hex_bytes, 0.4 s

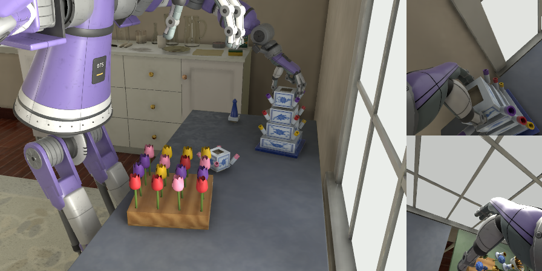R -2 96 602, 0 100 0, 89 0 -46, 96, tips 15 -12 123, 21 106 124, 4 106 125, -13 107 122. L 299 410 1320, 0 100 0, -91 0 40, 65, tips 15 -6 125, 24 -86 125, 7 -87 125, -11 -44 55. Base. Camera 622, 0 40 92, 100 -1 0

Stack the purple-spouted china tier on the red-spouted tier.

8008008008008008000008008008008008008008008008008008008007FB7FE8638008008007A080280F806800800800800800800800800800800800800
